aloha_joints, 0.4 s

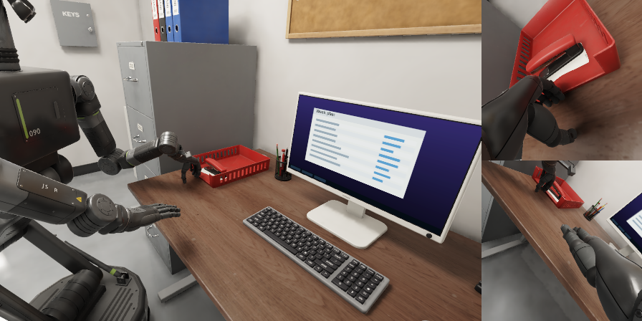R joints 107 42 -144 106 34 9 46, 433 -123 800, 8 21 -97, 33 92 22, 29, tips 56 104 75, 27 143 97, 4 153 102, -18 145 97, -40 123 85. L joints 8 13 -3 113 -21 -101 53, 409 344 747, -7 4 -100, -53 -85 0, 57, tips 15 -10 124, 21 -82 125, 4 -83 125, -13 -84 122, -27 -86 109. Torso joints 266. Camera 749 -666 1285, -10 91 -39, 99 12 2
[0.148, 0.219, -0.054, 1.966, -0.373, -1.760, 0.930, 0.59, 0.015, -0.010, 0.124, 0.021, -0.082, 0.125, 0.004, -0.083, 0.125, -0.013, -0.084, 0.122, -0.027, -0.086, 0.109, 1.864, 0.740, -2.521, 1.854, 0.599, 0.163, 0.806, 0.31, 0.056, 0.104, 0.075, 0.027, 0.143, 0.097, 0.004, 0.153, 0.102, -0.018, 0.145, 0.097, -0.040, 0.123, 0.085, 0.266]

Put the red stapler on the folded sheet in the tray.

[0.227, 0.261, 0.008, 1.841, -0.328, -1.713, 0.898, 0.61, 0.015, -0.010, 0.125, 0.021, -0.085, 0.125, 0.004, -0.084, 0.125, -0.013, -0.084, 0.121, -0.027, -0.086, 0.109, 1.863, 0.740, -2.521, 1.853, 0.599, 0.164, 0.806, 0.30, 0.056, 0.104, 0.075, 0.027, 0.143, 0.096, 0.004, 0.153, 0.102, -0.018, 0.145, 0.097, -0.040, 0.123, 0.086, 0.267]
